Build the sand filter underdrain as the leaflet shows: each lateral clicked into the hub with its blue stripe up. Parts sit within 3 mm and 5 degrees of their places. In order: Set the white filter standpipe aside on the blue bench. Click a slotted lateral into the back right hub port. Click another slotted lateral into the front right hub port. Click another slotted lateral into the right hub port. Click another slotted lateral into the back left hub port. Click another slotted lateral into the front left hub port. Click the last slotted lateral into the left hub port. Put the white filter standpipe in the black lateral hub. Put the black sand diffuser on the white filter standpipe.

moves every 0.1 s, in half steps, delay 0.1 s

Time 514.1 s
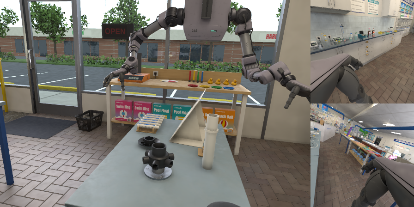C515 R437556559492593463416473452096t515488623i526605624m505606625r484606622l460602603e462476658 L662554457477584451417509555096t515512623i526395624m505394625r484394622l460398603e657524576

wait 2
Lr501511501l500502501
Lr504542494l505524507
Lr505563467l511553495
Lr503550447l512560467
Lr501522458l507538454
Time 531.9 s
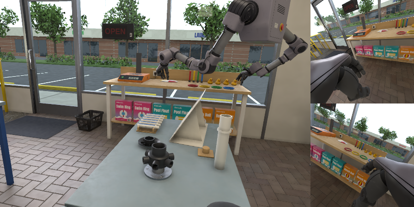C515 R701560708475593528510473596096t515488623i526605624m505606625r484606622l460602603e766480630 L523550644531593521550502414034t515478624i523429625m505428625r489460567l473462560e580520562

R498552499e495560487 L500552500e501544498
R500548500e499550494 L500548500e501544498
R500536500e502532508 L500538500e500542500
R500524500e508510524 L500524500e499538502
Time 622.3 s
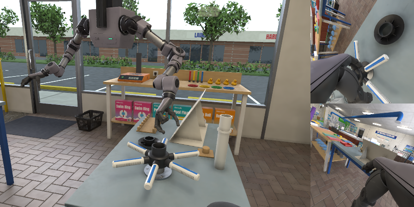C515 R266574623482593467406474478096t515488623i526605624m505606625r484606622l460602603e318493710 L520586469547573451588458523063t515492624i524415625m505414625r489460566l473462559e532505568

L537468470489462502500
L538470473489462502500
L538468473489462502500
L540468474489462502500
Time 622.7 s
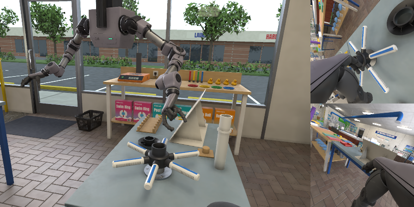C515 R266574623482593467406473478096t515488623i526605624m505606625r484606622l460602603e318493710 L528579464558571460579462549063t515492624i524415625m505414625r489460566l473462559e533504567

L540468474486464503500
L540468474486464503500
L538468475486464503500
L540468476486464503500
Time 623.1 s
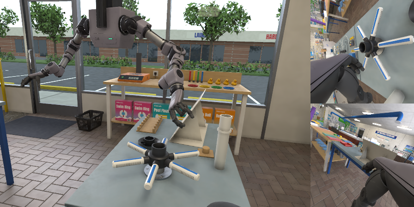C515 R266574623482593467406473478096t515488623i526605624m505606625r484606622l460602603e318493710 L537573459566570471564469571063t515492624i524415625m505414625r489460566l473462559e532503564

L541468479486464503500
L541470482486464503500
L541470482486464503500
L542470485484464502500
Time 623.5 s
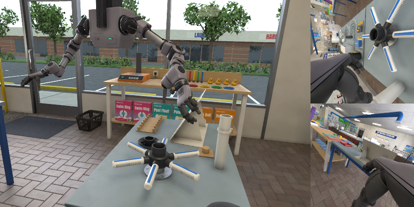C515 R266574623482593467406473478096t515488623i526605624m505606625r484606622l460602603e318493710 L545566455570569482544479587063t515492624i524415625m505414625r489460566l473462559e531503562

L541468486484464502500
L539466488484464502500
L539466488486464503500
L543468490485464504500
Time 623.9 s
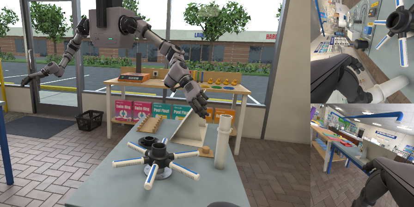C515 R266574623482593467406473478096t515488623i526605624m505606625r484606622l460602603e318493710 L554559453572569493520489597063t515492624i524415625m505414625r489460566l473462559e529503559

L542476492486468503500
L539490495487472501500
L533510498492482502500
L522516500496490499500
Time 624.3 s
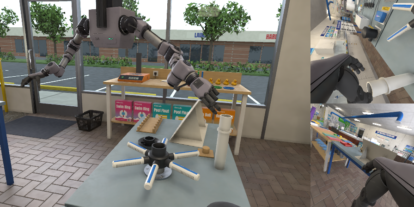C515 R266574623482593467406473478096t515488623i526605624m505606625r484606622l460602603e318493710 L562556452571571502498499600063t515492624i524415625m505414625r489460566l473462559e527504555

hold
hold
hold
L502500501
hold
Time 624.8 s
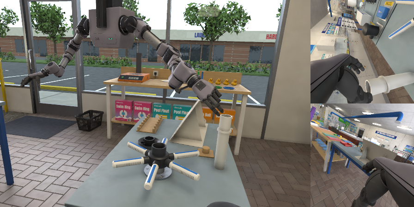C515 R266574623482593467406473478096t515488623i526605624m505606625r484606622l460602603e318493710 L564558452571571503495500600063t515492624i524415625m505414625r489460566l473462559e524507554

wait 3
L510510500
L520518499
L524522500
L520520499
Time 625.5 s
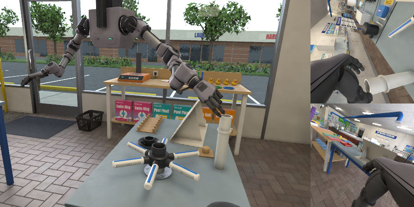C515 R266574623482593467406473478096t515488623i526605624m505606625r484606622l460602603e318493710 L566559452571571503495500600063t515492624i524415625m505414625r489460566l473462559e523507553

L519520501
L517518500
L517518500
L516516501
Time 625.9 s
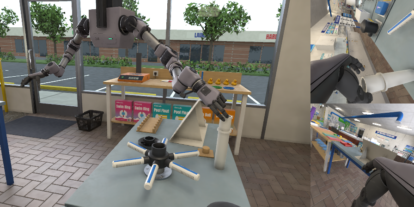C515 R266574623482593467406473478096t515488623i526605624m505606625r484606622l460602603e318493710 L571563452571571503495500600063t515492624i524415625m505414625r489460566l473462559e520509551

L518518502
L518518502t500497500i500502500m500502500
L516516498t500494500i500505500m500505500
L513514499t500494500
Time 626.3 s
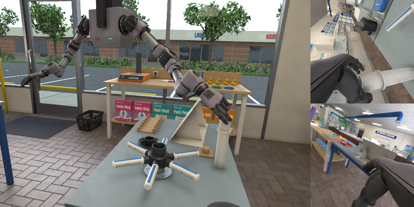C515 R266574623482593467406473478096t515488623i526605624m505606625r484606622l460602603e318493710 L574567452571571503495500600062t515491624i524415625m505414625r489460566l473462559e517511549

L509508501t500495500i500505500m500505500
Lt500496500i500505500m500505500
L502500501t500496500i500505500m500505500
Li500505500m500505500
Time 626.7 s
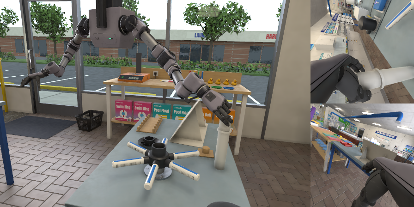C515 R266574623482593467406473478096t515488623i526605624m505606625r484606622l460602603e318493710 L576569452571571503496500600049t515485624i523421625m505421625r489460566l473462559e515511548

Lt500501500i500505500m500505500
Li500499500m500505500
Li500499500m500505500
Lt500494500i500503500m500501500
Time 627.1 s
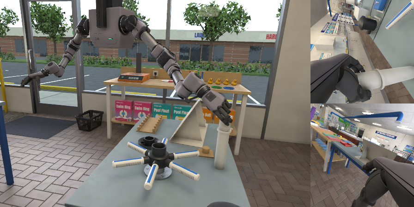C515 R266574623482593467406473478096t515488623i526605624m505606625r484606622l460602603e318493710 L576569452571571503496500600045t515486624i523425626m505426625r489460566l473462559e515511548

Lt501481497i499510498m500506498r500500498l500500499
Lt502470493i499515497m500511496r500500497l500500497
L500498500t503468491i499516496m500515494
L500482500t503468491i499518496m500516494r500500497
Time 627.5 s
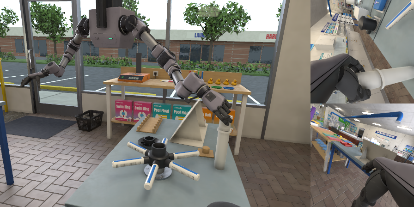C515 R266574623482593467406473478096t515488623i526605624m505606625r484606622l460602603e318493710 L576569452571571503496500600041t515482624i523426625m505427625r489460565l473462558e515511548

L498462499r500500497l500500498
L487438494500504500500m500516495l500500498
L467428488502506501500r500500497l500500498
L438428477502512501500l500499498
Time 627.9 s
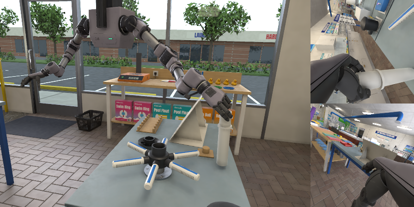C515 R266574623482593467406473478096t515488623i526605624m505606625r484606622l460602603e318493710 L575562452571570502496500600040t515482624i523426625m505428625r489460561l473462555e521508551

L416434470502516501500
L403438468502520501500r500499497l500499498
L400442473502520501500
L398446477502520501500
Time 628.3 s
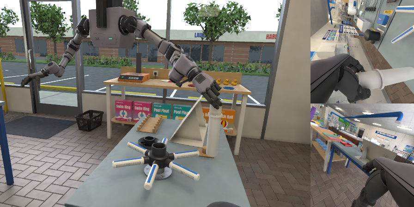C515 R266574623482593467406473478096t515488623i526605624m505606625r484606622l460602603e318493710 L559549446571571495507499600040t515482624i523426625m505428625r488459558l473461553e527501553

L394450481502522501500r500499499l500499499
L392450485502524501500
L394452489501522503500
L392454492501524503500
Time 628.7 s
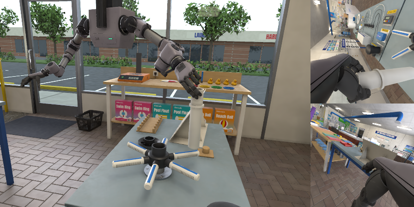C515 R266574623482593467406473478096t515488623i526605624m505606625r484606622l460602603e318493710 L538538442569571485523498597040t515482624i523426625m505428625r488458556l472460551e528500552

L390460495499526504500
L393476498499524504500
L400494498501522506500
L426514498499516504500
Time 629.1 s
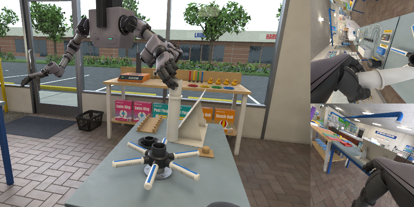C515 R266574623482593467406473478096t515488623i526605624m505606625r484606622l460602603e318493710 L516530440564572474539499592040t515482624i523426625m505428625r488458556l472460551e524504550

L460524499501508503500
L486520500
L496508499500502500500
hold
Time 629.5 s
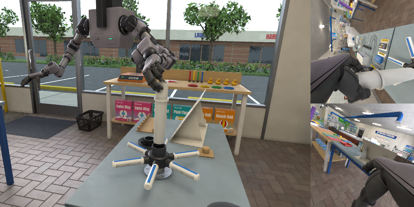C515 R266574623482593467406473478096t515488623i526605624m505606625r484606622l460602603e318493710 L505534440560574470546500589040t515482624i523426625m505428625r488458556l472460551e517512550

hold
hold
hold
hold
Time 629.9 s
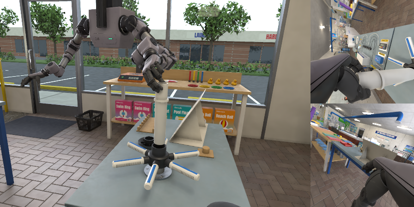C515 R266574623482593467406473478096t515488623i526605624m505606625r484606622l460602603e318493710 L505534440560574469546500589040t515482624i523426625m505428625r488458556l472460551e517512550

hold
hold
L501498498
hold
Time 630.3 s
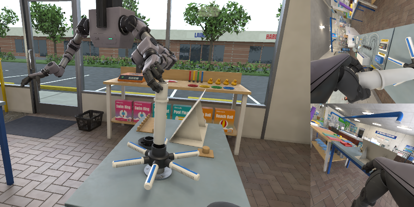C515 R266574623482593467406473478096t515488623i526605624m505606625r484606622l460602603e318493710 L505534440560574469546500589040t515482624i523426625m505428625r488458556l472460551e517512550

hold
hold
L500508500498498499500
L500518500
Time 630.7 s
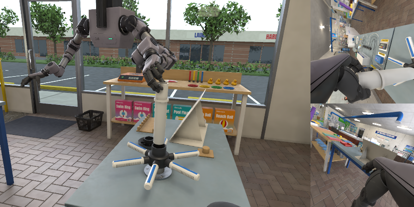C515 R266574623482593467406473478096t515488623i526605624m505606625r484606622l460602603e318493710 L505534440560574469546500589040t515482624i523426625m505428625r488458556l472460551e517512550

L498522499498500499500
L498518499
L500516500
L500514500
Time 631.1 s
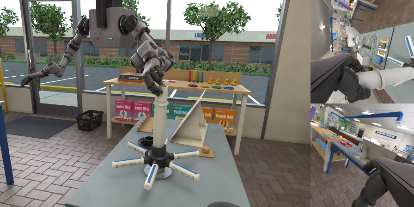C515 R266574623482593467406473478096t515488623i526605624m505606625r484606622l460602603e318493710 L505538440561573468546501589040t515482624i523426625m505428625r488458556l472460551e515514551

L500510500
hold
hold
hold
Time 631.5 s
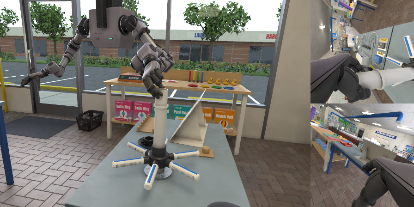C515 R266574623482593467406473478096t515488623i526605624m505606625r484606622l460602603e318493710 L505540440561573468546500589040t515482624i523426625m505428625r488458556l472460551e514515551

L500510500
L500522500
L500528500
L500526500
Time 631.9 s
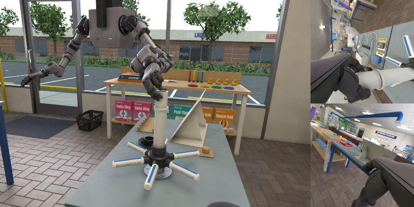C515 R266574623482593467406473478096t515488623i526605624m505606625r484606622l460602603e318493710 L505543440561573468546500589040t515482624i523426625m505428625r488458556l472460551e513517552

L500520500
L500514500
L500508500
hold
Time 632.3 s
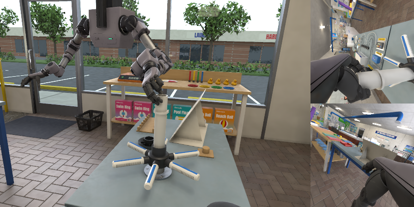C515 R266574623482593467406473478096t515488623i526605624m505606625r484606622l460602603e318493710 L505547440561573468546501589040t514482624i523426625m505428625r488458556l472460551e511519553

hold
Lt504476494i499513497m500512496r500499500
L500502500t501492499i500504499m500504499
Lt500501500i500499500m500499500r500501500
Lr500501500
Li500499500m500499500
Lt500500499i500499500
Lt500502500i500497500m500497500
Lt501506500i501493500m500493500r500501503l500501502
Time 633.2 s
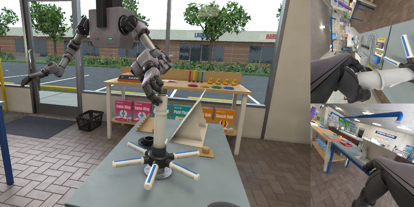C515 R266574623482593467406473478096t515488623i526605624m505606625r484606622l460602603e318493710 L505547440561573468546501589045t514485624i523424625m505425625r488458556l472460551e511519553

Lt501508500i501491500m500490500r500501505l500501504
Lm500491500r500501507l501502505
Lm500495500r500501506l500501505
L500498500r500501505l500501504
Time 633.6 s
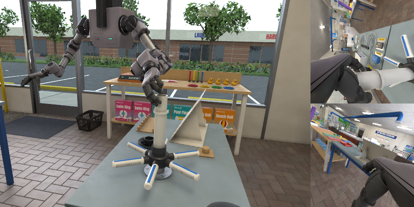C515 R266574623482593467406473478096t515488623i526605624m505606625r484606622l460602603e318493710 L505547440561573468546500589061t515492624i524415625m505416625r489459561l473462555e511519553

L492490504t500500501l500500503
L484480509
L475470515
L469462518t500501500i500499500m500499500
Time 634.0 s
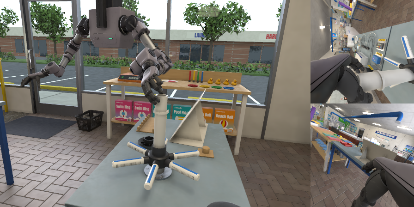C515 R266574623482593467406473478096t515488623i526605624m505606625r484606622l460602603e318493710 L503545440561573468546501589063t515493625i524414625m505414625r489460566l473462559e511519553

L459460525t500504500i500495500m500496500
L450466534502500501500t500505500m500495500
L449498550503500502500
L453534565504500505500
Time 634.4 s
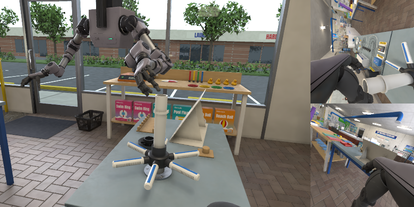C515 R266574623482593467406473478096t515488623i526605624m505606625r484606622l460602603e318493710 L495537446560573468546501589070t515496625i524411625m505411625r489460566l473462559e511519553

L464564575503500507500
L477576576504500508500
L488580574504500508500
L497580573504500508500
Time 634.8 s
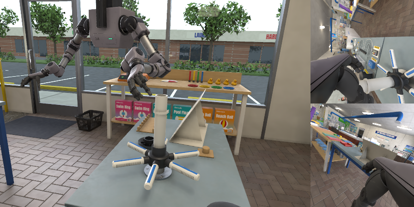C515 R266574623482593467406473478096t515488623i526605624m505606625r484606622l460602603e318493710 L487548460557576470546501589073t514498625i524410625m505409625r489460566l473462559e511526565

L498580574504500508500
L498580574504500508500
L500582575504500508500
L501580573506500506500
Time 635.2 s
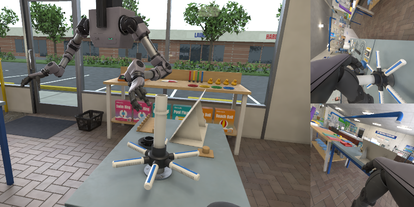C515 R266574623482593467406473478096t515488623i526605624m505606625r484606622l460602603e318493710 L486565475553580472546501589073t514498625i524410625m505409625r489460566l473462559e513528580

L502582576506500506500
L503580574504500508500
L503582574504500508500
L504582575504500508500
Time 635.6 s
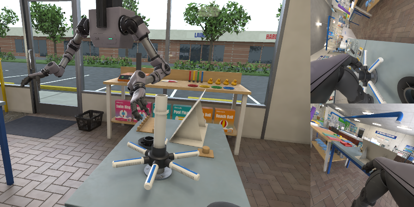C515 R266574623482593467406473478096t515488623i526605624m505606625r484606622l460602603e318493710 L486581491550583474546500589073t514498625i524410625m505409625r489460566l473462559e513530595

L503580567504500508500
L506580559503500507500
L507570539502500504500
L508554520
